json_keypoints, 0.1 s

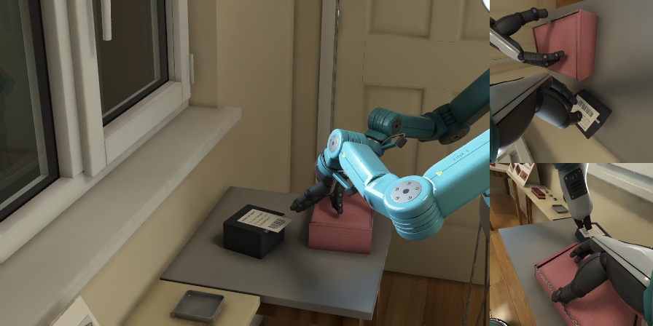R 441 7 99, -22 30 -93, 87 48 -5, 79, tips 15 -1 125, 21 95 126, 4 91 126. L 570 121 133, 71 22 -66, 12 89 43, 17, tips 16 -32 123, 21 -62 124, 4 -65 125. Base. Camera 255 1615 890, 26 -88 -39, -96 -28 0
{"right": {"points": [467.6, -29.2, 210.5, 397.2, -16.7, 102.1, 484.1, 31.1, 96.7], "thumb": [15.0, -1.3, 124.5], "index": [21.1, 95.4, 125.6], "middle": [3.7, 90.9, 125.7]}, "left": {"points": [484.2, 94.2, 212.8, 572.0, 137.7, 141.1, 567.6, 104.6, 125.2], "thumb": [15.8, -31.8, 122.8], "index": [20.8, -62.2, 124.1], "middle": [4.4, -65.2, 124.5]}, "base": [0.0, 0.0, 0.000]}

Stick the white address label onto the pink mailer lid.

{"right": {"points": [485.6, -39.0, 221.1, 416.5, -46.4, 110.9, 496.4, 15.0, 103.0], "index": [21.0, 95.7, 125.6], "middle": [3.7, 94.9, 125.7]}, "left": {"points": [468.0, 117.3, 182.6, 573.4, 160.2, 138.7, 566.6, 127.4, 111.6], "thumb": [14.8, -25.8, 124.8], "index": [20.8, -67.2, 126.1], "middle": [4.4, -67.2, 125.5]}}
